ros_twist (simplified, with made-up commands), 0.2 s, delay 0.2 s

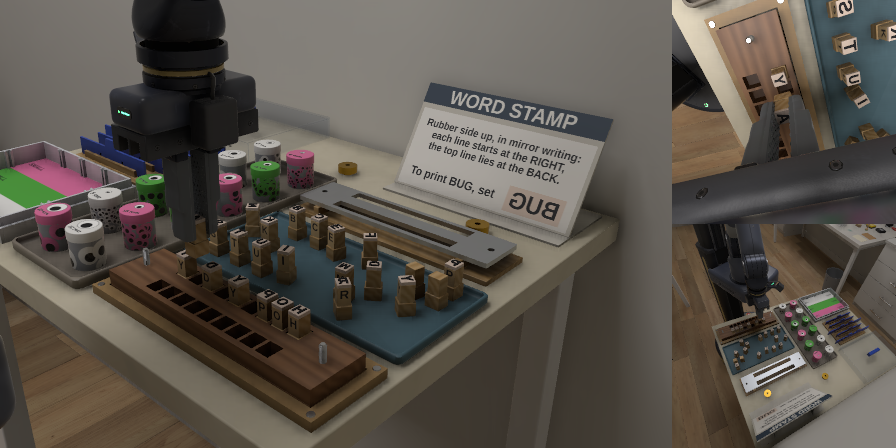R 318 -159 81, 0 1 -100, 92 -39 0, 12. Base. Camera -165 -457 333, 86 30 -41, 34 -94 1

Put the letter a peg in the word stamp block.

twist: {linear: {x: 0.001, y: 0.001, z: -0.076}, angular: {x: 0.00, y: 0.00, z: 0.00}}
gripper: {position: 0.009}
cmd_vel: {linear: {x: 0.000, y: 0.000}, angular: {z: 0.00}}
